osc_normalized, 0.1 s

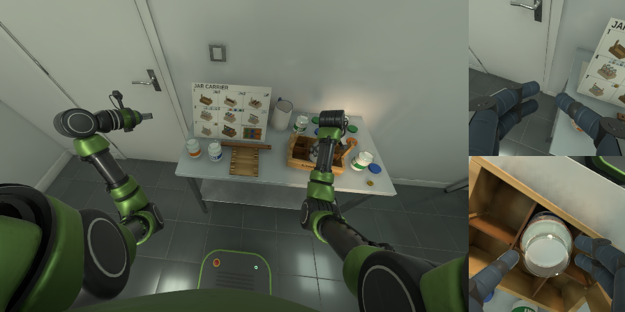R 635 -359 123, 0 1 -100, -50 87 1, 64, tips 0 -41 146, 12 39 147, -12 40 147. L 562 417 330, 74 20 -64, 26 -97 0, 18, tips 0 18 145, 12 -17 147, -12 -17 147. Base. Head 6 55. Camera 106 8 788, 56 6 -82, 10 -99 0

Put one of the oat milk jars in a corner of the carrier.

[0.000, 0.000, 0.047, 0.000, 0.000, 0.000, -0.02, 0.000, 0.000, 0.000, 0.000, 0.000, 0.000, 0.000, 0.000, 0.000, 0.000, 0.000, 0.000, 0.000, 0.000, 0.000, 0.72, 0.000, 0.000, 0.000, 0.000, 0.000, 0.000, 0.000, 0.000, 0.000, 0.000, 0.000, 0.000, 0.000, 0.000]
